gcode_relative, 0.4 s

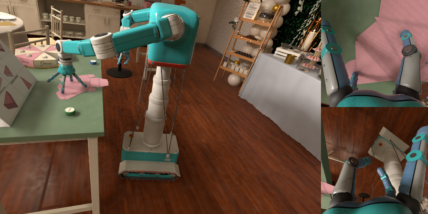R 288 -171 839, 3 9 -100, -97 23 -1, 22, tips 0 -18 123, 95 0 110, 0 18 123, -95 0 110. L 550 227 816, 5 0 -100, 1 -100 0, 126, tips 0 73 123, 96 0 109, 0 -73 123, -96 0 109. Base. Camera 178 1215 1346, -14 -84 -52, -99 7 15

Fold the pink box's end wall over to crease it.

T1 G91 G1 X0.0 Y0.0 Z0.0 A0.0 B0.0 C0.0 S21.7
T2 G91 G1 X-6.8 Y-6.3 Z-8.2 A0.4 B0.3 C0.0 S126.1
